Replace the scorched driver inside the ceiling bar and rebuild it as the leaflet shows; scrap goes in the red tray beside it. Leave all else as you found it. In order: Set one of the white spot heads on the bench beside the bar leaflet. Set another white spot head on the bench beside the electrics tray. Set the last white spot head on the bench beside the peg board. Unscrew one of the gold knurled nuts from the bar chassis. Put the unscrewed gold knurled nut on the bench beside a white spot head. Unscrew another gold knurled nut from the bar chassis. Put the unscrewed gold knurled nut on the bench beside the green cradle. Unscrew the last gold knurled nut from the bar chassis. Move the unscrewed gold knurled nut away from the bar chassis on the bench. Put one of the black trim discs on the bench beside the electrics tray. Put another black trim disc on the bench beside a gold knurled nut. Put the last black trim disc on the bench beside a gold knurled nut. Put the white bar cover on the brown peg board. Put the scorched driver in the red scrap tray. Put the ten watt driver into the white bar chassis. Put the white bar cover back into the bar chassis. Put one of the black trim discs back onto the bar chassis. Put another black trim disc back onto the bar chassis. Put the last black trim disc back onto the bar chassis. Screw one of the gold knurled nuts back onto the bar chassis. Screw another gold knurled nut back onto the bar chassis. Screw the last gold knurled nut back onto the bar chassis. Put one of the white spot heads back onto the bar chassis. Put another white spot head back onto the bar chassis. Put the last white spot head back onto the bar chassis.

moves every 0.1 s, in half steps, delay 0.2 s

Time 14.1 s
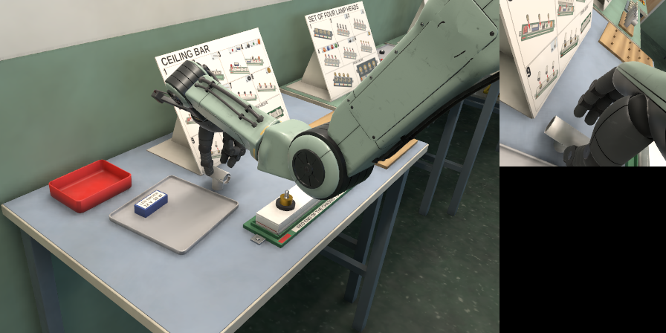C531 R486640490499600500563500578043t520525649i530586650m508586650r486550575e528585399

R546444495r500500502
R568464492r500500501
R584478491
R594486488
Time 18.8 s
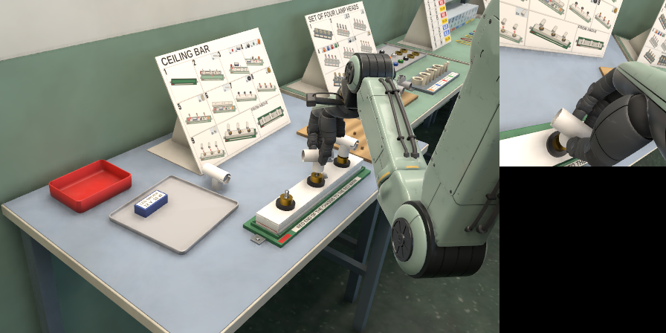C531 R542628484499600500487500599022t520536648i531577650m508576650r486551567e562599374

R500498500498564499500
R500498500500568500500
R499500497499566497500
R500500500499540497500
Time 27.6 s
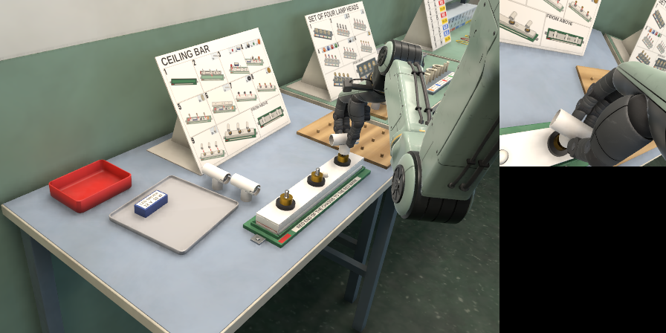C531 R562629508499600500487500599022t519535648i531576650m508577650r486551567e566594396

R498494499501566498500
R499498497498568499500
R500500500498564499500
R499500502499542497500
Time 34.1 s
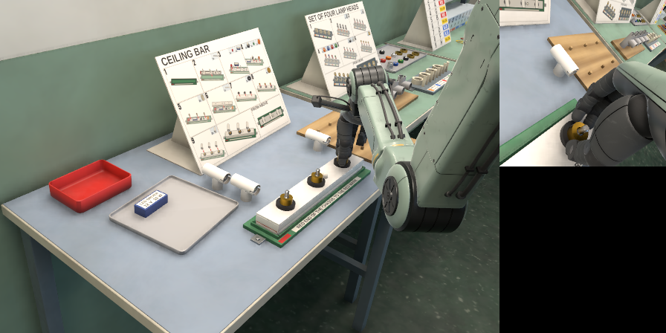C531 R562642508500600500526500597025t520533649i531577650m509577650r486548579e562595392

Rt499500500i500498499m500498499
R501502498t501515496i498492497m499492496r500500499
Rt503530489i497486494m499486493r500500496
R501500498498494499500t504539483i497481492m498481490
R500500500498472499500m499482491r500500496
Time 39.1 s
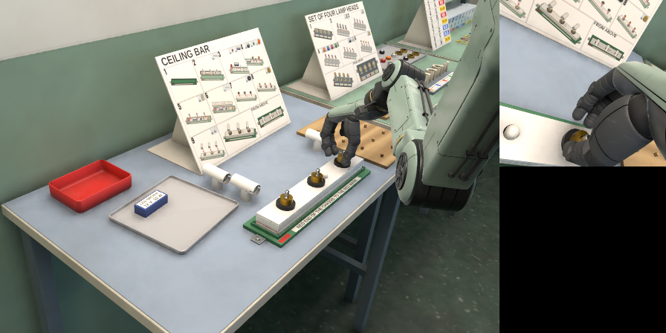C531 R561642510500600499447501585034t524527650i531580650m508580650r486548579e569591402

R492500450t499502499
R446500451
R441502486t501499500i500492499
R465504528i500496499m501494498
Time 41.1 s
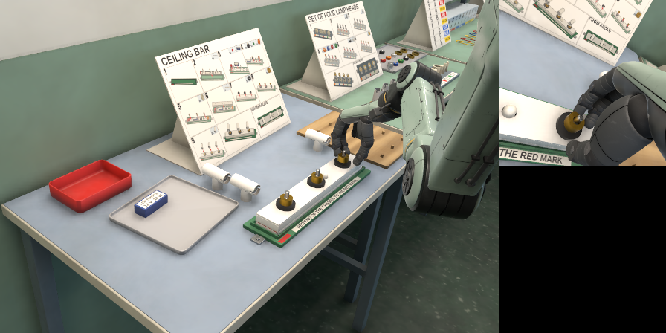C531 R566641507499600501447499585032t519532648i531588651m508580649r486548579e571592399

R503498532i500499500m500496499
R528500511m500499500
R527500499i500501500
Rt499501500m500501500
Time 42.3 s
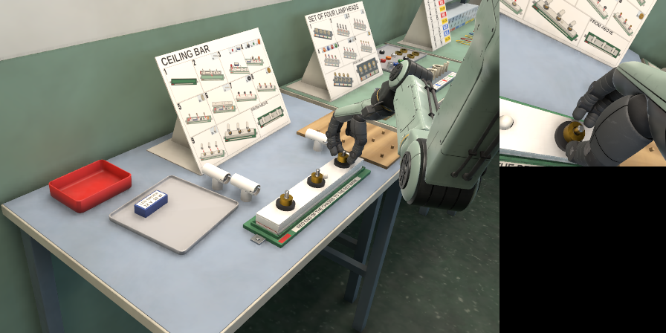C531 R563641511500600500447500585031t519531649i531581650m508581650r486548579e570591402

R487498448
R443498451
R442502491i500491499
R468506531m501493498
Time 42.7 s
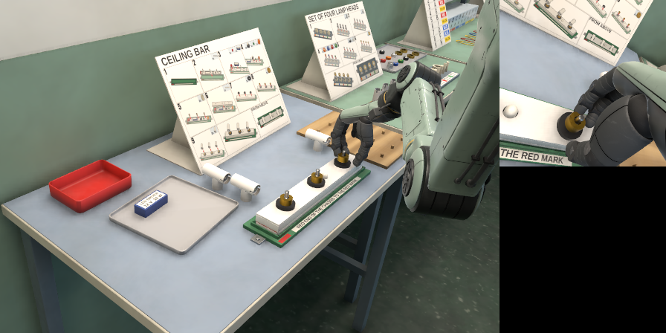C531 R564640505500600501447499585035t519531649i531587651m508584650r486548579e570592399

R514500551i500499500m500495499
R548500540m500499500
R555498506
R537496469t496506499
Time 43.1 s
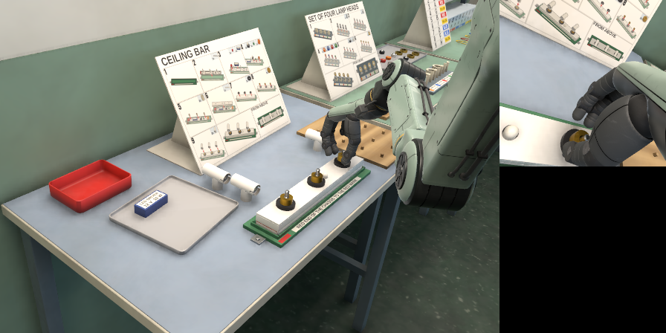C531 R561641511500600499447501585034t524527649i531580650m508580649r486548579e569591402

R487500448t499502500
R442500453
R442502491i500491498
R469504530i500496499
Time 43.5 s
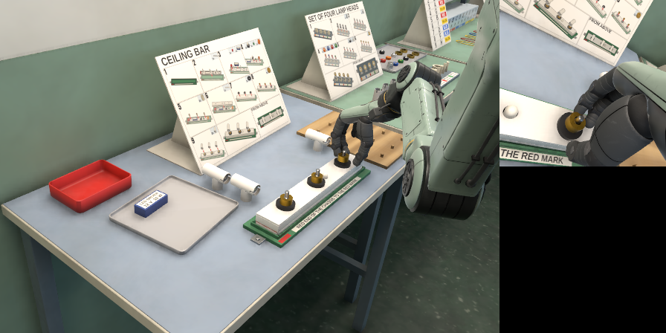C531 R564640505500600501447499585034t519532649i531587651m508583650r486548579e571592399

R514500551i500499500m500496499
R548500540t500499500i500501501m500499500
R555498506t497503499
R537498469t497506499
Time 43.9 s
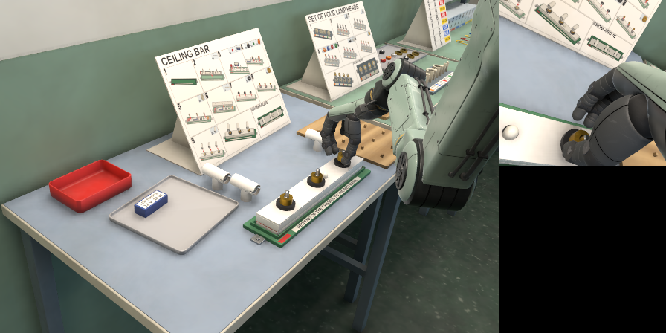C531 R561641511500600499447501585034t523527650i531580650m508580650r486548579e569591402

R487500448t500502500
R442500453i500497499
R442502491i500491498
R469504530
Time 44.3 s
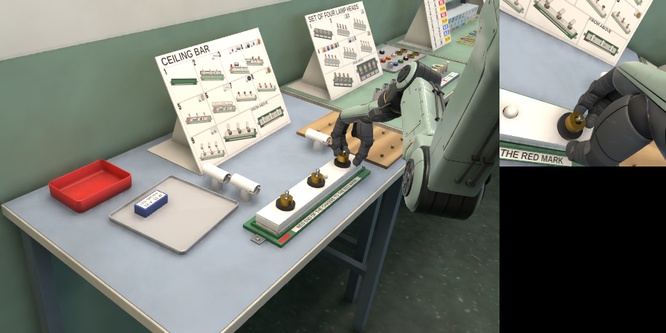C531 R564640506500600501447499585034t519532649i531587651m508583651r486548579e571592399

R514498551i500499500m500497499
R548500540i500501501
R553500505i500501500
R535500468t498505499m500501500
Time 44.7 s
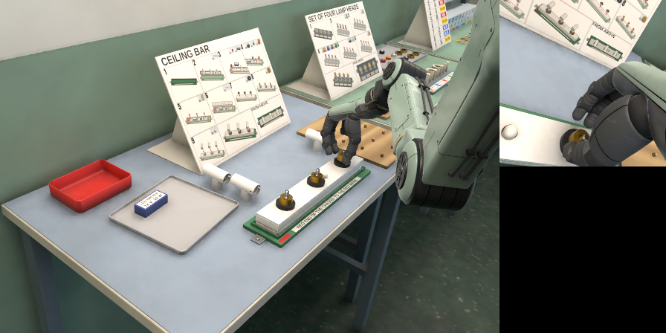C531 R561641511500600499447501585034t522527650i531580650m508580650r486548579e569591402

R485498447t499501499
R442498453
R446502493t500499500i499493499
R473504534m500494499
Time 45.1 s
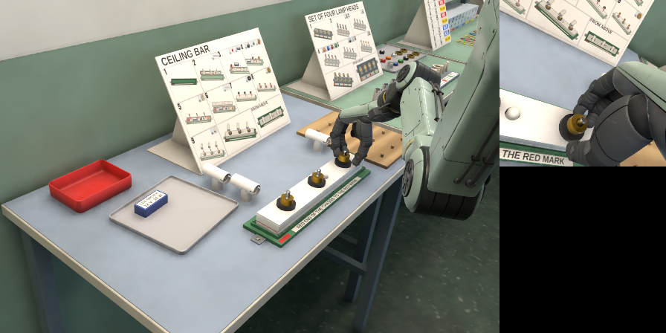C531 R563640505500600501447499585033t519532649i531585650m508585651r486548579e570592399

R515500553i500499500
R547500542i500501500
R554498503t498504499
R534500465t499505499
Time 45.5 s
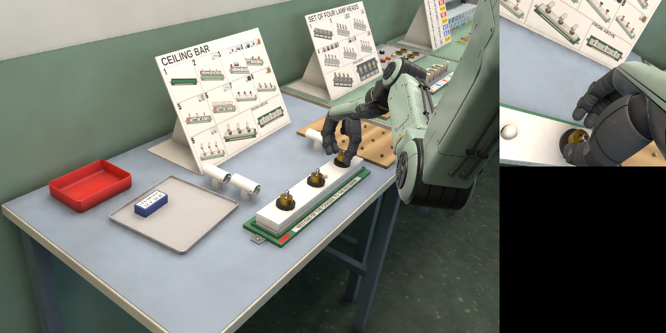C531 R561641511500600499447501585035t521526649i531580650m508581650r486548579e569591402

R485500447
R442500453
R446502493i500491499
R471506533i500496500
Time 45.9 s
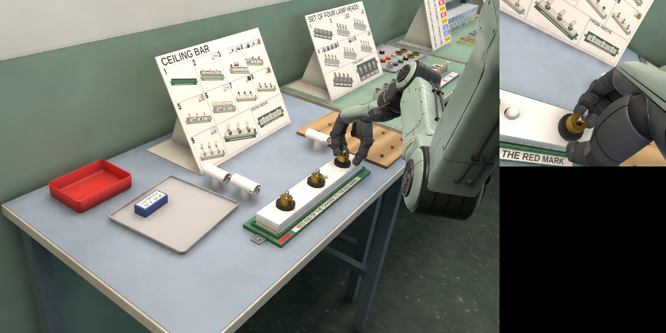C531 R564640505500600501447499585034t519532648i531586651m508584651r486548579e570592399

R516500551i500499500m500497499
R548500540i500501500
R553498505m500501500
R535500468m500501500
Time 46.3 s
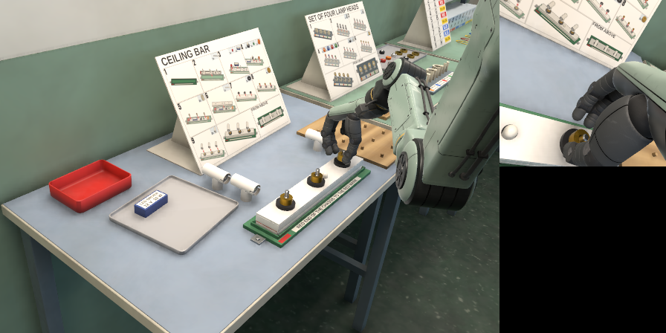C531 R560641510500600500447500585032t522529649i531580650m508581650r486548579e569591402

R487500448t500501500
R442500453
R444502492i499492499
R470504530m501494499
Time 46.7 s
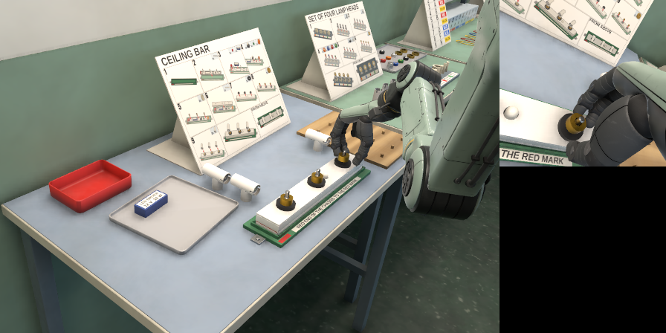C531 R564640505500600501447499585034t519532648i531586651m508584650r486548579e570592399

R506498534i500499500
R531498510i500501500m500499500
R525498498t499501500
hold
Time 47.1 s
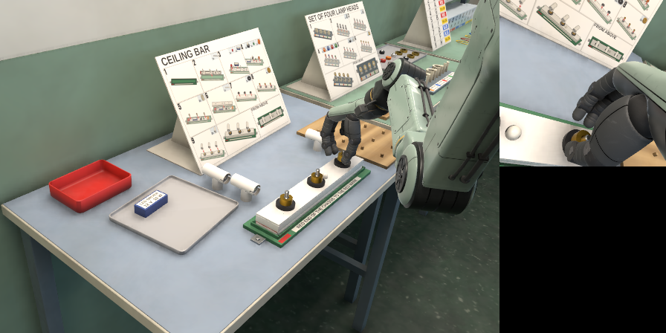C531 R560640509500600500447500585031t520530649i531580650m509581650r486548579e569592401

hold
hold
hold
hold
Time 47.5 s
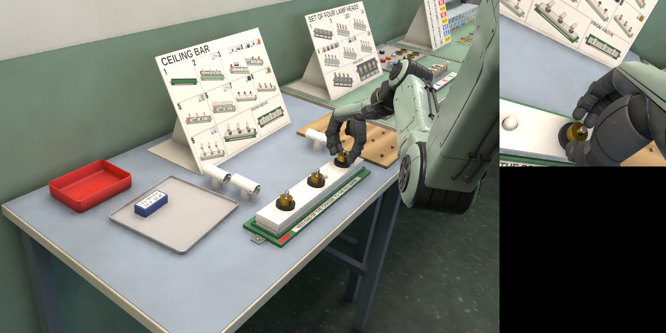C531 R562640508500600500447500585030t519532649i531581650m508581650r486548579e570591401

Rt500503500i500497500m500496500
Rt500505500i500495500m500495500
Rt500505500m500495500
Rt500499500i500495500m500495500
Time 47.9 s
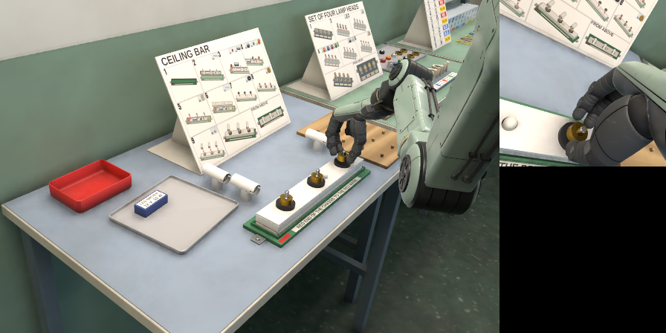C531 R562640508500600500447500585029t519532649i531580650m508580650r486548579e570591401

Rt500499500i500495500m500495500
Ri500495500m500495500
Rt500501500i500499500m500499500
Rt500507498i500499499m500498498r500500499
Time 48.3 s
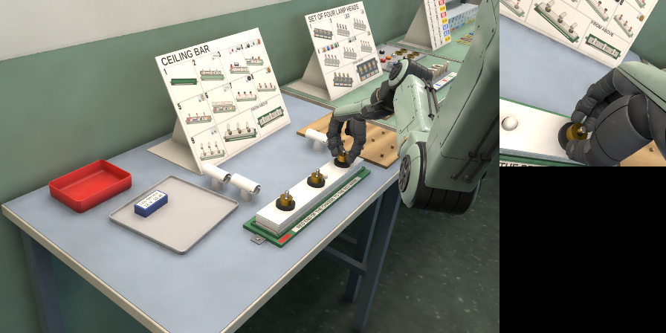C531 R562640508500600500447500585022t519533649i531574650m508573650r486548579e570591401

Rt501512497i499497498m500497498r500500497
Rt501515496i499494498m500494497r500500496
R500496500t501513497
R500490500r500500497
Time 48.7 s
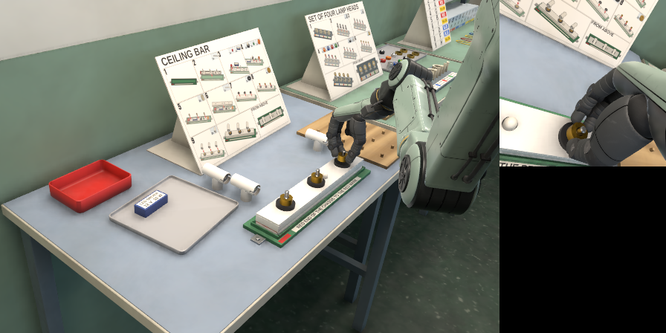C531 R562640508500600500447500585019t520535648i531574650m508573650r486548578e570591401

R500490500r500500497
R500494500t500511497r500500497
Rr500501497
Rr500501497
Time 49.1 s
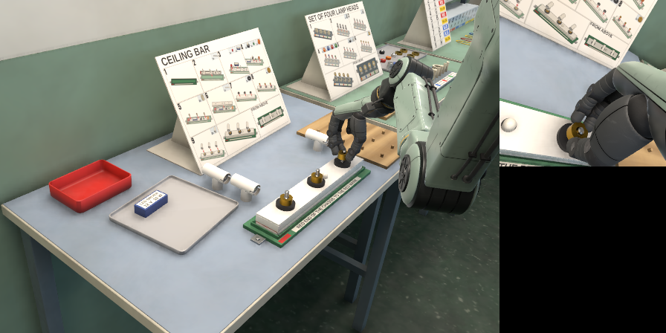C531 R562639508500600500447500585018t520536648i531574650m509573650r486549574e570591401

hold
R500486500r500501497
R500462500
R496452503
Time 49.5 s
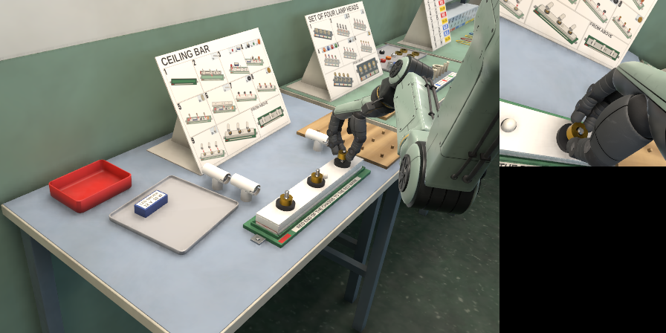C531 R562639508500600500447500585018t520536648i531574650m509573650r486550570e570591401

R489460508r500502499
R476480522
R459504541
R447526552
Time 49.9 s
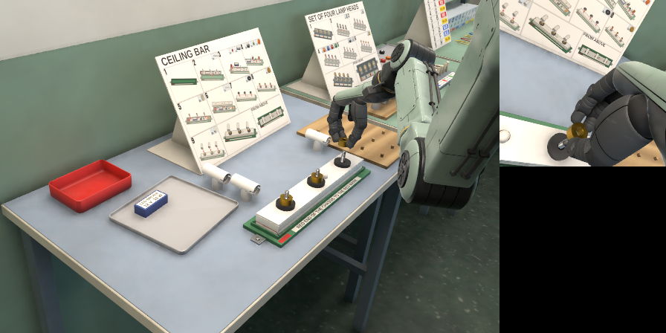C531 R560630510500600500447500585018t520536648i531574650m509573650r486551568e570591403

R440538558
R437544559
R437544559
R441542556
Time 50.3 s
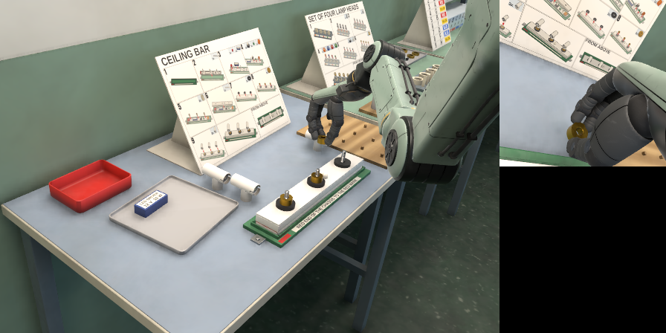C531 R550635520500600499447501585018t520536648i531574650m509573650r486552568e566586412

R448538551
R454536547
R463534536
R473536525
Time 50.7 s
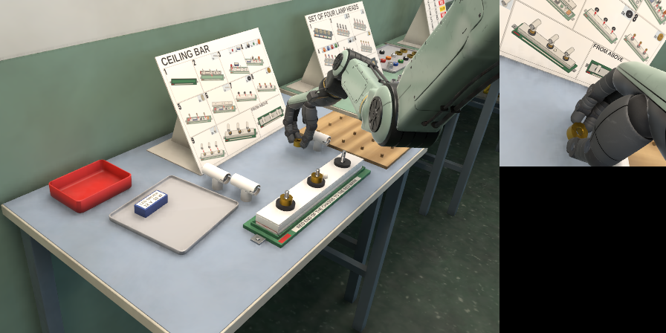C531 R537644532500600499447501585018t520536648i531574650m509573650r486552568e561577424

R482532516
R491524509
R498516504
hold
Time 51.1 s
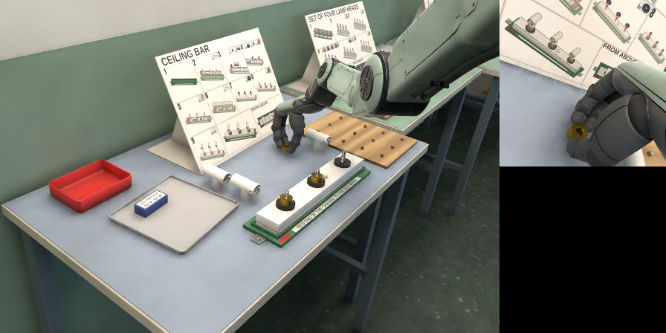C531 R530653539500600499447501585018t520536648i531574650m509573650r486552568e557568434

hold
Rt500510497m499495498
Rt500505499i500497499m500498499
Rt500499500i500501500m501500500
Rm500501500
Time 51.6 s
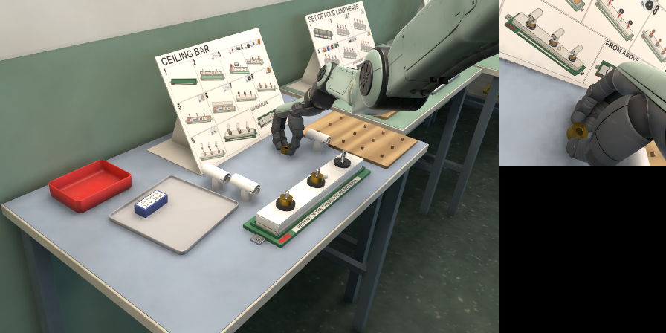C531 R530654539500600500447500585018t520536648i531573650m508573649r486552568e557567436

Rt500499500m500501500
Rt500499500i500501500m500501500
Rt500498500i500502500m500502500
R501498498t500494500i500508500m500507500r500499502
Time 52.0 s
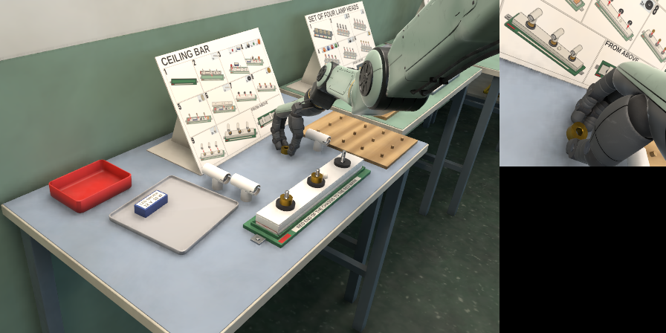C531 R530654539500600500447500585021t520534648i531575650m509574650r486552568e557567436

R502480496500504500500t500491500i500511500m500510500r500498506
R502460496500508500500t500494500i500507500m500508500r500499506
R503460484500512500500t500499500m500504500r500499507
R505468469500516500500t500502500i500499500r500499506
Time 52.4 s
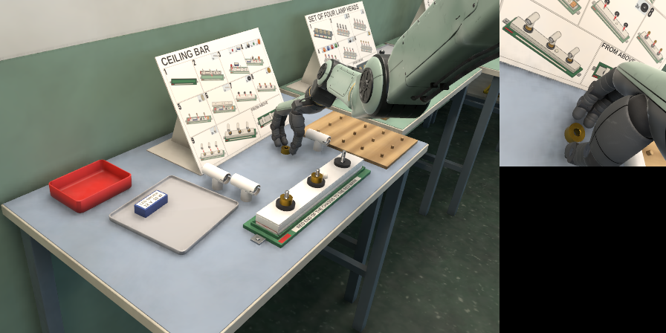C531 R530651539500600500449500586036t520527648i531584650m509582650r486550571e557569434

R506474463498516499500r500498505
R509476458498518499500
R511478448500522500500
R512480437500524500500r500500501
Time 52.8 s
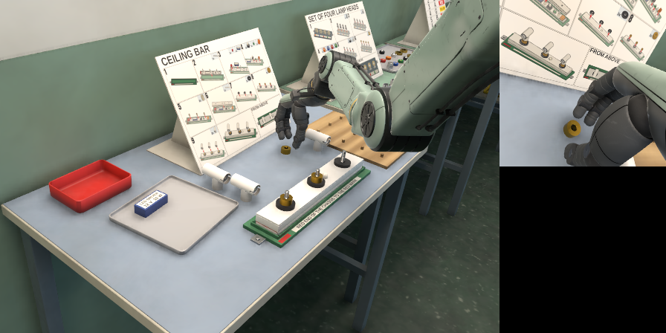C531 R532643532500600500459500591037t520528648i531584650m509584650r486549579e557579423

R513478429498526499500
R517476422498528499500
R516474417498532499500
R517474411498534499500
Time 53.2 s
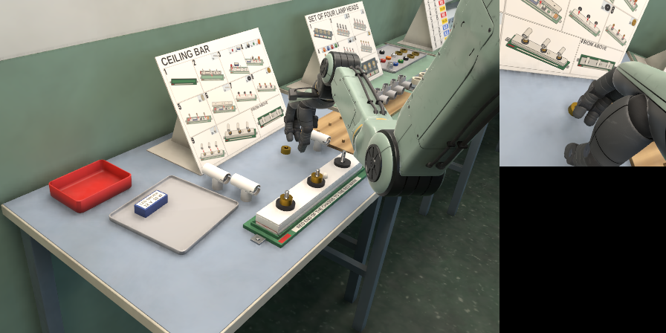C531 R535639520500600501475499597036t520528648i531584650m509584650r486549580e558589406

R519474407498534499500
R519474407496534498500
R517482415496532498500
R514500432498528499500
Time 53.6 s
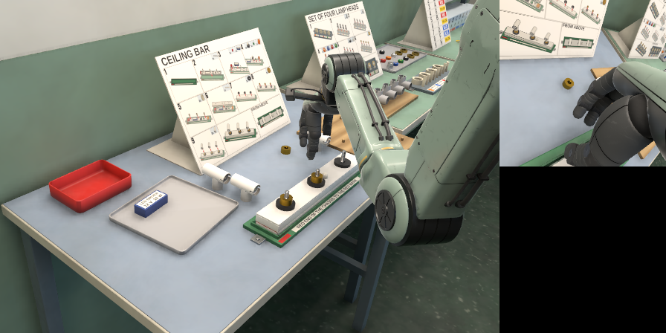C531 R539632498499600501504499600036t520528648i531584650m509584650r486549580e559596387

R510520454498520499500
R504542478496514498500
R502550492498510499500
R501542498
